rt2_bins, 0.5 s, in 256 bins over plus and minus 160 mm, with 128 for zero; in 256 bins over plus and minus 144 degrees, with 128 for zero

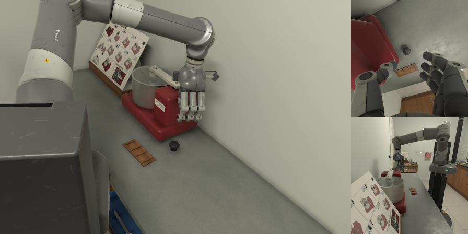R 385 -378 200, -4 4 -100, -100 -4 3, 61, tips 0 -44 176, 30 41 178, 0 41 178, -30 41 178. Base. Camera -336 -137 691, 79 -23 -57, -20 -97 12

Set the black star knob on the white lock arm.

0 131 139 64 128 128 103 152 128 128 128 128 128 128 128 128 128 128 128 128 128 128 128
